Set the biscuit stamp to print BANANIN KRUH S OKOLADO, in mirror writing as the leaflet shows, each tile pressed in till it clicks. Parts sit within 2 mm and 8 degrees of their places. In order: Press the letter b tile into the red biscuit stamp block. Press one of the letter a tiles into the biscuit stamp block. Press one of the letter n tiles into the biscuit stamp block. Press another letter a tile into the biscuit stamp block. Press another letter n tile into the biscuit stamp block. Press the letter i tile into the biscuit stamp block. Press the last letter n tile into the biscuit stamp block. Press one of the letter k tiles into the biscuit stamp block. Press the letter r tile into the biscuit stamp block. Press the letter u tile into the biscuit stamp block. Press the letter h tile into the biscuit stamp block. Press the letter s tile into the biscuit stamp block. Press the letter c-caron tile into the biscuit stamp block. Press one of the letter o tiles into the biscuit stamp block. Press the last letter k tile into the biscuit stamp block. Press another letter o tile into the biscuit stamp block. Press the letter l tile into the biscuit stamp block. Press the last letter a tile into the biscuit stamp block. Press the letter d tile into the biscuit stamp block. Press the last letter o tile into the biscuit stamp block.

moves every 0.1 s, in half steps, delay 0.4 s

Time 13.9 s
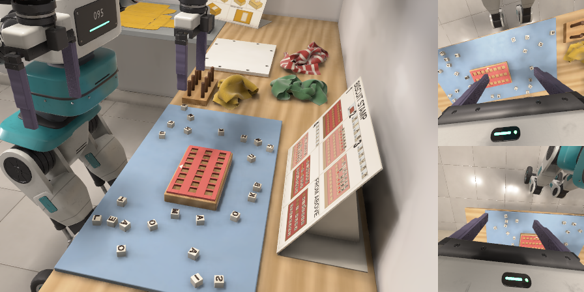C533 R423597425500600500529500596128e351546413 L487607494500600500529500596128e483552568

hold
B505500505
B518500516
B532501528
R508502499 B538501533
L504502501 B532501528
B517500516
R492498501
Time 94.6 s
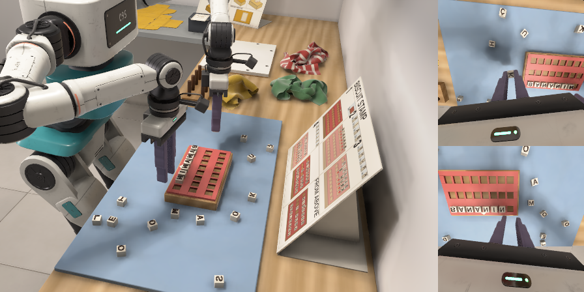C533 R474647440500600500480500402027e415582395 L504644494500600500519500402017e496559567

R487500491500422500500e483492498 L491500462500418500500
R487500491500424500500 L492500466499428499500
R485500492501426501500 L494500473499440499500
R487500494499432501500 L496500483500458500500
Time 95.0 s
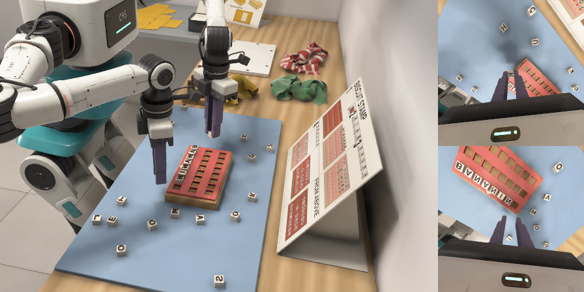C533 R471647438501600500540500408027e410581394 L502644485500600500575500434017e492558557

R490500494499444501500 L498502490500476500500
R493500496500462500500 L500512494500488500500e503516497
R494500498500478500500 L499520499e508524499
R499500499500490500500 L500518500
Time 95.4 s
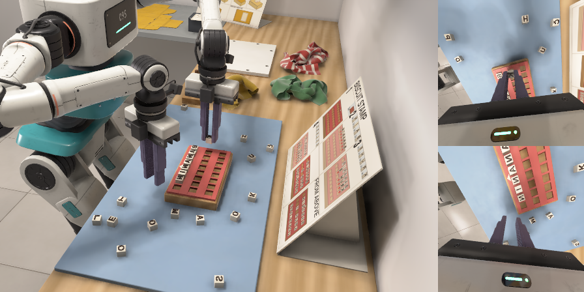C533 R468647437500600500583500444027e406581394 L500644479500600500597500474017e488558551

L500512500
L500508500
hold
hold
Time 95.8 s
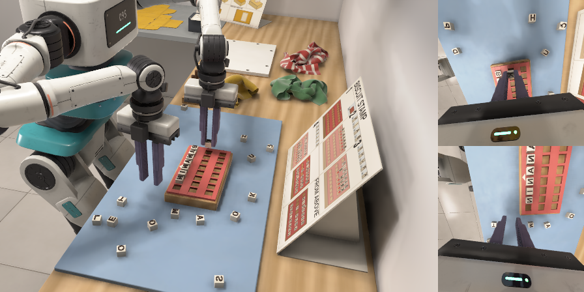C533 R467646436500600500592500462027e405581394 L500647479500600500598500479017e489561551

hold
L500508500
L499516499500498500500
L499516499
L500512500
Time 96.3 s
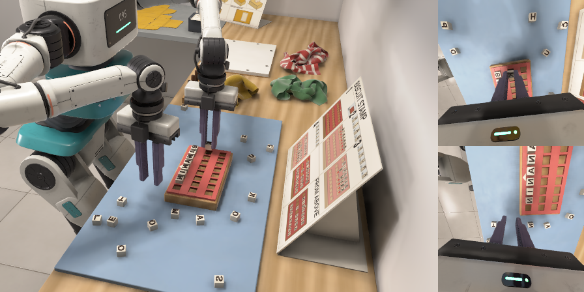C533 R467647436500600500592500462027e405581394 L500648479500600500598500479017e489562550

L500510500
L500508500
hold
L500502500
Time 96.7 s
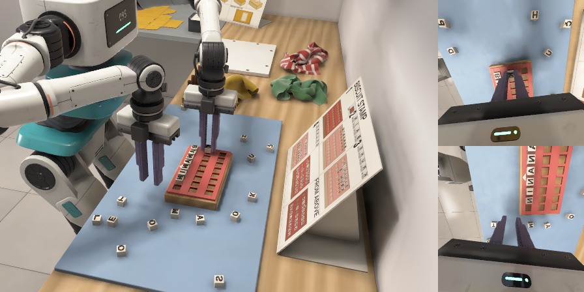C533 R467647436500600500592500462027e405581394 L500652479500600500598500480017e489563550

hold
hold
L500508500
L500518500
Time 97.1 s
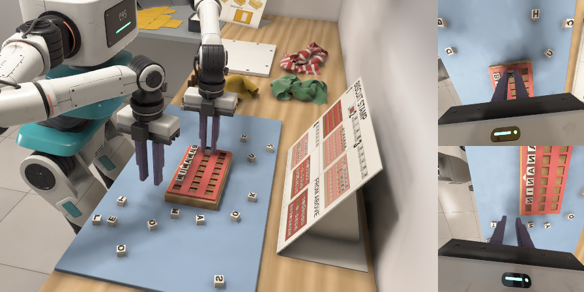C533 R467647436500600500592500462027e405581394 L500653479500600500598500480017e489564550

L500524500
L500528500
L500528500
L500526500
L500516500
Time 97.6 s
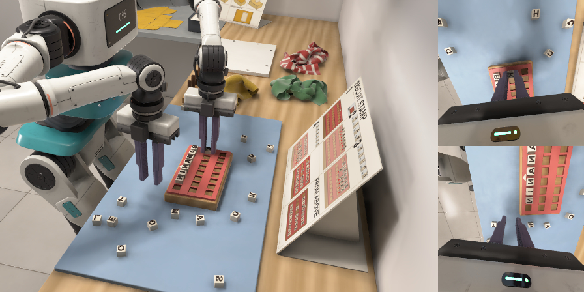C533 R467646436501600500592499462027e405581394 L500653479500600500598500480017e489565550

L500504500500502500510
R501500499 L500502500
hold
hold
hold
